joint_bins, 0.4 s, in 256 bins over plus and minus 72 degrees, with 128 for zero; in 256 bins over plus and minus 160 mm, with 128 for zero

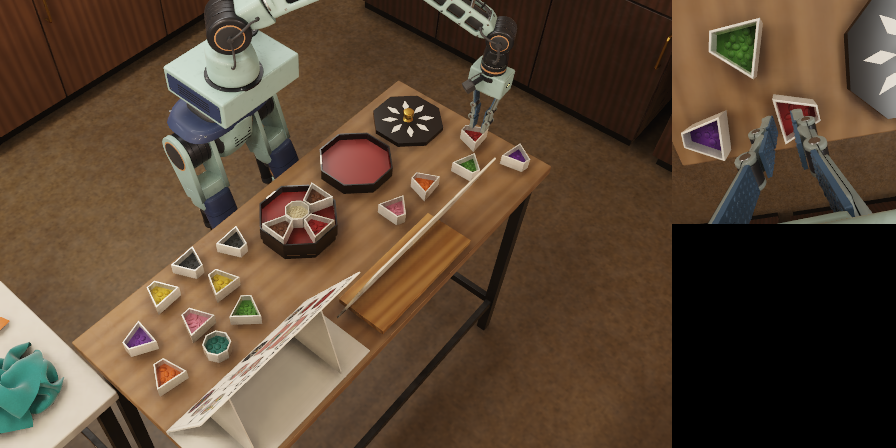R joints -51 61 -26 62 25 62 110, 531 394 90, -2 -2 -100, -100 -9 2, 20. Torso joints 412. Base. Camera 1196 -950 1479, -41 47 -78, 75 66 1

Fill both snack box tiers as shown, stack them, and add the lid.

128 132 128 122 128 130 131 37 128 128 128 128
